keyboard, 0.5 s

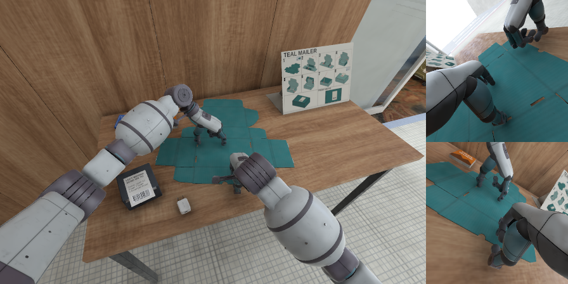R 86 636 392, 0 100 1, 2 -1 100, 4, tips 24 23 134, 29 40 104, 8 55 92. L -10 630 575, 2 100 2, -100 2 8, 59, tips 20 -5 153, 19 -114 154, 8 -55 91. Base. Head 2 48. Camera 1450, 0 74 68, 100 0 0

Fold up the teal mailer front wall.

R> f16 w6 L> x15
